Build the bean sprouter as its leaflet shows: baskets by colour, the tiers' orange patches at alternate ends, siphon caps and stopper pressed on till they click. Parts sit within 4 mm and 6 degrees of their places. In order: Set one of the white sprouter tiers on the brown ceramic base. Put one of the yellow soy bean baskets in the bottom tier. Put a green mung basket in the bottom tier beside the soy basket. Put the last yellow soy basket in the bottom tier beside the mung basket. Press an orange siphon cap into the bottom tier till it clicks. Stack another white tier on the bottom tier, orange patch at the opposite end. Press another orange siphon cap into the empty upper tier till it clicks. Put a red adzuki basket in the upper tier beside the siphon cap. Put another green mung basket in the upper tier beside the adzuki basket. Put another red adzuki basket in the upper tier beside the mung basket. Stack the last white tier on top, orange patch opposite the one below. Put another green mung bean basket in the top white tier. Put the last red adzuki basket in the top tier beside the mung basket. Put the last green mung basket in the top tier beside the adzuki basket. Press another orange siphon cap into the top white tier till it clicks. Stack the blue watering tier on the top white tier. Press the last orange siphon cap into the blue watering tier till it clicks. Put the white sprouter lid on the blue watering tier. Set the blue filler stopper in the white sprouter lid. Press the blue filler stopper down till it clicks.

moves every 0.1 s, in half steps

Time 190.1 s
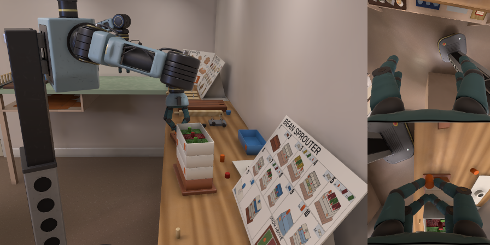C518 R498595522503599486598499520012t519487630i519516631m481506631r481495631e500533454 L429560629500600500517500401112t519566631i519434631m481434631r481566631e357527644

R502380487
R506386473
R518408438
R530436402
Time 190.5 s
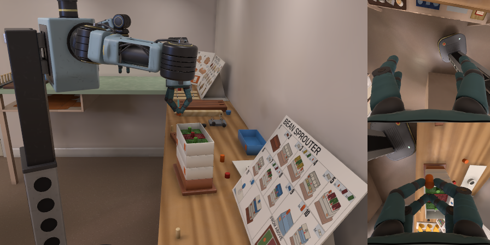C518 R500577516503599486598499520012t519487630i519516631m481506631r481495631e499526449 L429560629500600500517500401112t519566631i519434631m481434631r481566631e357527644

R541468373
R545492359
R548506351
R548510351
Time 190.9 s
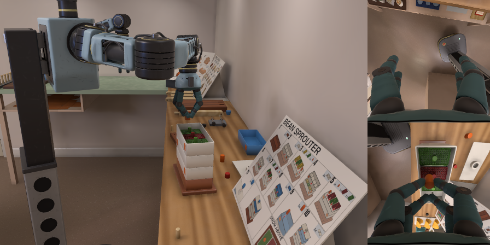C518 R508575492503599487598500520012t519487630i519516631m481506631r481495631e486522429 L429559629500600500517500401112t519566631i519434631m481434631r481566631e357527644

R544512358
R540512370
R530520399
R520528431
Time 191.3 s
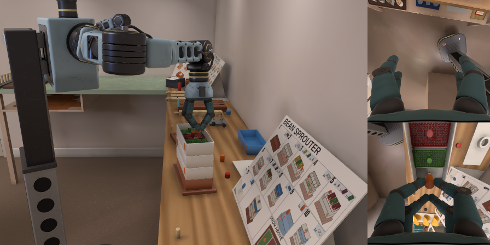C518 R515578471503599486598500520012t519487630i519516631m481506631r481495631e471517417 L429559629500600500517500401112t519566631i519434631m481434631r481566631e357527644

R509524465
hold
hold
hold
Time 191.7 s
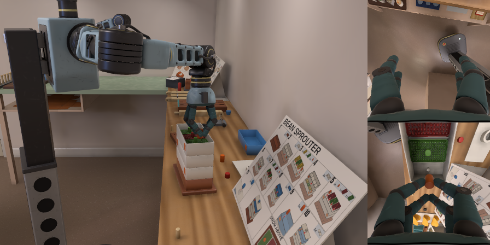C518 R517581468503599486598500520012t519487630i519516631m481506631r481495631e468517416 L429559629500600500517500401112t519566631i519434631m481434631r481566631e357527644

hold
hold
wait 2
R497502501497502501500
R493506503496502499500
